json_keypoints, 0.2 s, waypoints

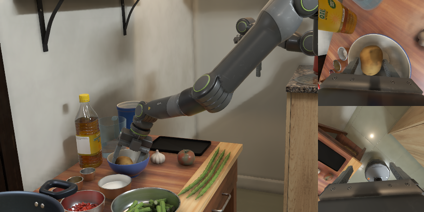R 594 80 1021, 0 0 -100, 0 -100 0, 110. L 421 682 803, 18 39 -90, -20 -88 -43, 73. Camera -825 984 1351, 91 -32 -26, -35 -94 -5
{"right": {"points": [594.6, 80.3, 1140.7, 594.3, 145.1, 1020.6, 594.3, 15.1, 1020.8]}, "left": {"points": [399.4, 634.3, 910.7, 412.2, 640.6, 782.9, 430.6, 722.5, 822.4]}}

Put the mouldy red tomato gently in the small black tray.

{"right": {"points": [594.4, 80.3, 1140.8, 594.2, 145.2, 1020.8, 594.2, 15.2, 1020.9]}, "left": {"points": [393.0, 616.1, 951.0, 404.9, 621.9, 823.1, 423.7, 703.9, 862.2]}}
